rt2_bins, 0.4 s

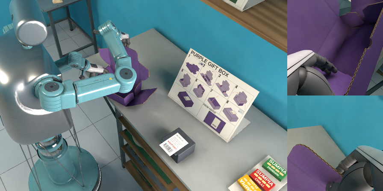R 519 42 1045, 0 0 -100, 94 33 0, 0, tips 14 39 123, 19 50 124, 4 51 125. L 370 80 859, -1 6 -100, -100 6 2, 86, tips 15 3 126, 21 -93 127, 4 -103 125. Base. Camera -55 -1107 2091, 35 57 -74, 85 -53 -1

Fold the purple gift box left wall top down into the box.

0 128 128 128 128 128 128 254 128 128 128 128 128 128 128 129 129 125 132 119 138 128 125 28 128 133 127 128 125 127 128 126 128 128 128 128
